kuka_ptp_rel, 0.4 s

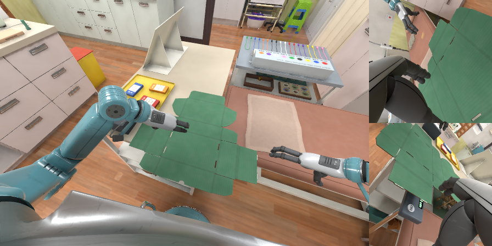R joints -11 58 9 114 91 -61 -59, 378 -332 60, 13 7 -99, 42 90 12, 96, tips 15 -36 106, 22 129 107, 4 130 108. L joints 24 34 -23 132 54 -81 -47, 417 128 130, 44 0 -90, -3 100 -1, 96, tips 15 12 123, 21 -106 124, 4 -106 125. Torso joints 287. Base. Head 12 54. Camera 148 15 552, 57 12 -81, 21 -98 0

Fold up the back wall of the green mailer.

R: PTP_REL {A1 4.96, A2 -3.38, A3 -1.88, A4 -2.43, A5 -0.31, A6 -1.99, A7 29.24}
L: PTP_REL {A1 -0.01, A2 -0.01, A3 -0.02, A4 -0.08, A5 0.00, A6 0.04, A7 -0.05}
